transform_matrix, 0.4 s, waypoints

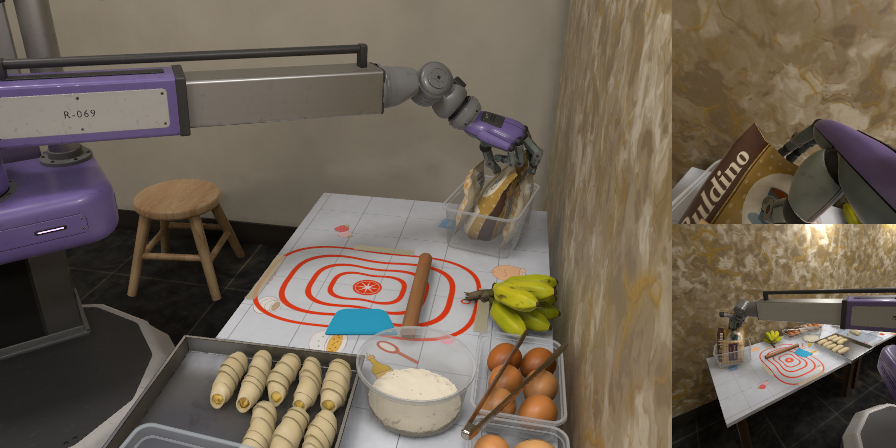R 305 913 158, 0 36 -93, 83 52 20, 52, tips 15 14 122, 23 81 123, 7 81 123, -9 32 78, -18 32 71. Camera 1119 85 589, -79 43 -44, 49 87 -3
matrix: -0.558 0.830 -0.004 0.305 0.773 0.521 0.363 0.913 0.303 0.199 -0.932 0.158; gripper: 0.052; thumb: 0.015 0.014 0.122; index: 0.023 0.081 0.123; middle: 0.007 0.081 0.123; ring: -0.009 0.032 0.078; little: -0.018 0.032 0.071

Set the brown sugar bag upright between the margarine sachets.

matrix: -0.535 0.842 -0.075 0.283 0.791 0.529 0.307 0.899 0.298 0.105 -0.949 0.161; thumb: 0.015 0.015 0.122; ring: -0.009 0.031 0.076
